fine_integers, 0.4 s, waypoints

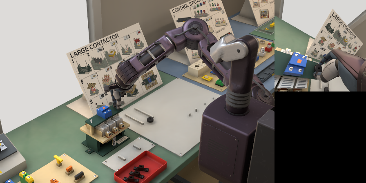R 539 -12 131, -1 0 -100, 91 -42 -1, 10, tips 13 23 104, 13 54 105, 6 36 54, -8 33 50, -18 33 45. Base. Camera -394 896 979, 58 -63 -52, -74 -67 -1
53904,-1206,13130,-26420,-16883,132,970,1293,2297,10420,1285,5438,10475,574,3617,5443,-847,3340,5009,-1784,3298,4512,0,0,0

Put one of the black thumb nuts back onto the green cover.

53870,-1205,13223,-24673,-19509,34,1279,1209,1998,10412,1350,5828,10504,574,3617,5543,-857,3353,4988,-1800,3330,4559,11,13,-2
